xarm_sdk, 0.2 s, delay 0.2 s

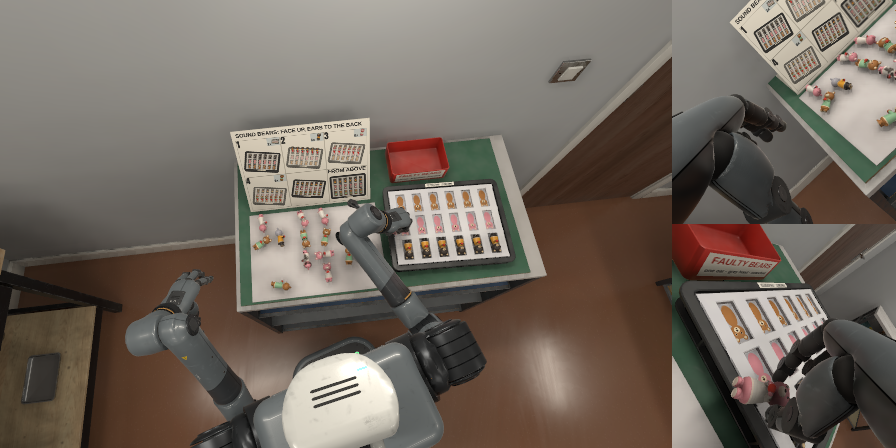R 433 -341 985, -15 -6 -99, 12 -99 4, 11, tips 16 27 123, 25 65 125, 6 45 64, -13 42 57. L 419 250 1111, 0 -1 -100, -89 45 0, 96, tips 17 13 122, 29 -106 123, 6 -107 125, -18 -107 121. Base. Camera 129 -19 2093, 33 -13 -93, -39 -92 -1
right.set_servo_cartesian([433.1, -340.6, 985.1, 177.8, 9.0, 6.8])
right.set_gripper_position(100)
right.move_thumb(15.8, 27.1, 123.1)
right.move_index(25.1, 65.0, 124.6)
right.move_middle(5.6, 44.9, 63.5)
right.move_ring(-13.5, 42.1, 57.1)
left.set_servo_cartesian([419.1, 249.6, 1111.3, -179.9, -0.4, -116.5])
left.set_gripper_position(850)
left.move_thumb(16.9, 12.7, 121.9)
left.move_index(29.1, -106.0, 123.5)
left.move_middle(5.6, -106.9, 124.6)
left.move_ring(-18.0, -107.0, 121.0)
base.move(0.0, 0.0, 0.0)

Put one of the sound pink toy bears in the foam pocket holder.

right.set_servo_cartesian([400.8, -448.8, 985.8, 177.3, 9.4, -11.1])
right.set_gripper_position(0)
right.move_thumb(17.7, 36.0, 121.2)
right.move_index(24.3, 57.1, 121.8)
right.move_middle(5.6, 45.0, 63.5)
right.move_ring(-13.3, 41.7, 57.4)
left.set_servo_cartesian([419.3, 249.0, 1111.3, -179.9, -0.4, -116.5])
base.move(0.0, -0.1, 0.0)
